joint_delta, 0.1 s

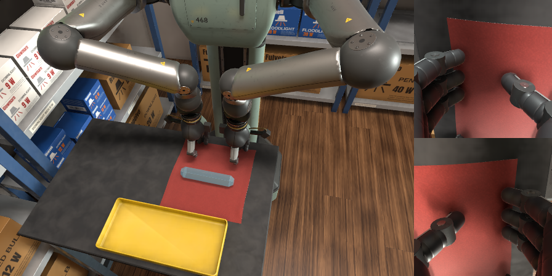R joints 93 16 -116 124 -67 -11 18, 342 -56 18, -1 0 -100, -100 4 1, 38, tips 0 -29 144, 23 27 147, 0 27 146, -23 27 146. L joints 97 19 -120 126 -64 -11 10, 347 82 19, 0 0 -100, 100 -4 0, 38, tips 0 29 145, 23 -27 146, 0 -27 146, -23 -27 146. Torso joints 700. Base. Camera 877 170 796, -58 -20 -79, -23 97 -8

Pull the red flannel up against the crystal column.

R497501498497502497497501t500500500i500500500m500500500r500500500 L497500498497502498496501t500500500i500499500m500499500r500499500 B500500500
